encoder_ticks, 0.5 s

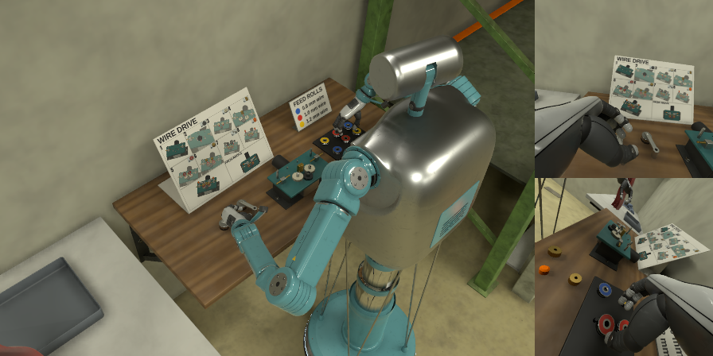R joints 30 42 -32 69 85 -66 -73, 458 -316 67, 0 0 -100, 35 94 0, 50, tips 15 15 124, 24 80 125, 7 80 125. L joints -40 59 7 118 58 -13 52, 350 315 157, 26 -70 -67, -94 -35 0, 22, tips 15 -29 125, 24 -66 126, 6 -65 126. Torso joints 469. Base. Camera -483 970 1461, 50 -46 -73, -67 -74 0
2389,2530,1682,2834,3018,1293,1221,50,15,15,124,24,80,125,7,80,125,1597,2719,2125,3395,2710,1897,2636,22,15,-29,125,24,-66,126,6,-65,126,469,0,0,2048

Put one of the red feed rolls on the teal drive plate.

2390,2489,1678,2751,3014,1319,1161,50,15,14,124,24,80,125,7,80,125,1597,2719,2125,3395,2710,1897,2636,22,15,-29,124,24,-66,126,6,-65,126,469,0,0,2048
